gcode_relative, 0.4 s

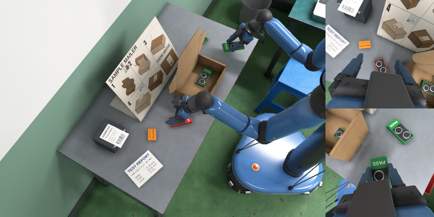R 519 -178 871, 44 37 -82, 65 -76 0, 49. L 576 347 943, 55 15 -82, 26 -97 0, 94. Base. Camera 284 843 2180, 25 -36 -90, -86 -51 -3

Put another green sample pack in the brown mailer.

T1 G91 G1 X4.1 Y18.1 Z13.8 A0.0 B0.1 C-1.5 S40.8
